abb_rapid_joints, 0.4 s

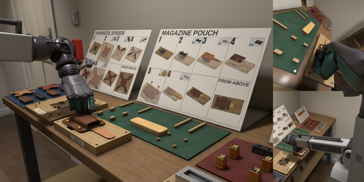R joints -7 79 105 -37 -86 103, 634 -43 22, 0 -1 -100, -1 -100 1, 0, tips 18 35 104, 20 58 102, 7 33 72, -8 28 67, -17 31 58. Torso joints 638. Base. Camera 355 -740 306, 54 80 -28, 82 -57 -6
MoveAbsJ [-6.8,79.0,105.3,-37.0,-85.6,102.6], vmax, fine, tool0;
g_MoveTo 0.0;
Set_thumb [17.5,34.9,104.0];
Set_index [19.8,58.1,102.1];
Set_middle [6.8,32.7,72.3];
Set_ring [-8.0,28.5,66.8];
Set_little [-17.1,30.9,58.1];
Set_torso [637.6];
Set_base [0.0,0.0,0.0];

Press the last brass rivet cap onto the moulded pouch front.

MoveAbsJ [-6.8,80.7,102.4,-36.8,-86.8,101.6], vmax, fine, tool0;
g_MoveTo 8.4;
Set_thumb [17.6,26.8,105.1];
Set_index [17.7,66.6,104.5];
Set_middle [6.8,35.2,84.2];
Set_ring [-8.4,29.5,73.6];
Set_little [-17.1,31.9,64.2];
Set_base [0.2,0.0,0.0];
